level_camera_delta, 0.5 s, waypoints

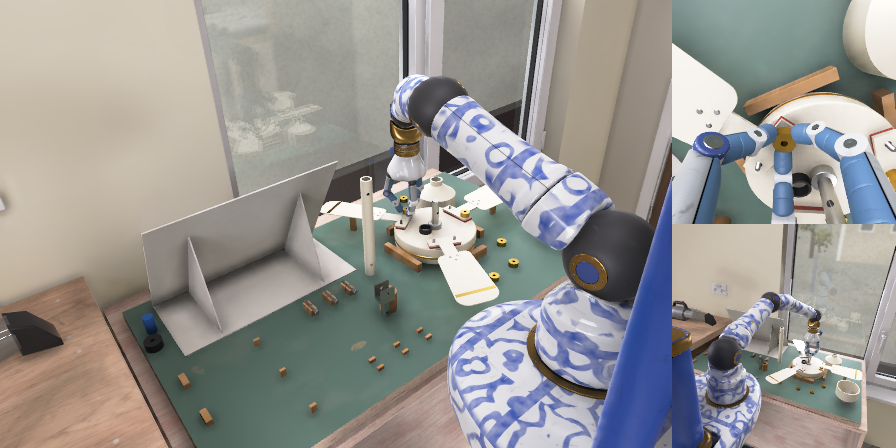R 128 632 1092, 0 100 0, 95 0 -30, 15, tips 0 -16 146, 13 8 146, -14 7 146. Base. Camera 733, -4 52 85, 100 8 0

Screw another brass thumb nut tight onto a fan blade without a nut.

R500499500501605499502t500499500i501501500m499501500 B500500500
